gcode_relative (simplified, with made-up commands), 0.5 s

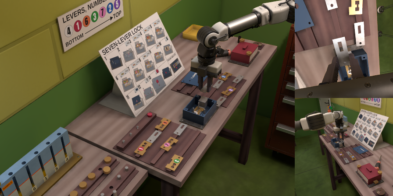R 685 34 73, -1 0 -100, -99 -10 1, 25. Base. Camera 107 1068 882, 52 -61 -59, -78 -63 -4

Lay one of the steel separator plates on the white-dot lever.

G91 G1 X-12.9 Y80.0 Z-9.9 A-0.1 B0.0 C0.5 S0.1
